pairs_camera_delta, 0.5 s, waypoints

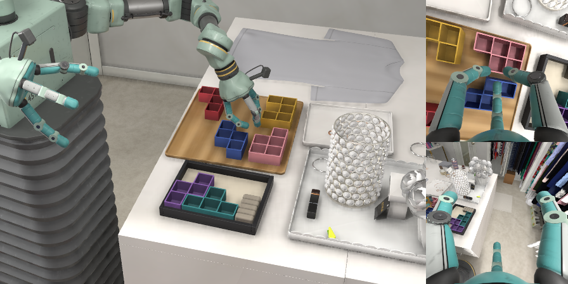R -249 -66 1131, 91 38 13, -26 81 -53, 142, tips 0 -82 147, 71 41 147, -71 41 147. L 108 -58 1700, 44 79 43, 41 25 -88, 27, tips 0 21 146, 19 -11 147, -19 -10 147. Base. Camera 1059, -1 -80 -59

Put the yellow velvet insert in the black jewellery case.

R: position x=+1 y=+0 z=+0 | L: position x=+83 y=-53 z=+95 rotation rx=+6.9 ry=-14.1 rz=+16.9 grip=+1 thumb thumb_x=+0 thumb_y=-1 thumb_z=+0 index index_x=+0 index_y=+1 index_z=+0 middle middle_x=+0 middle_y=+0 middle_z=+0 | base forward=+0 left=+0 turn_left=+0.0
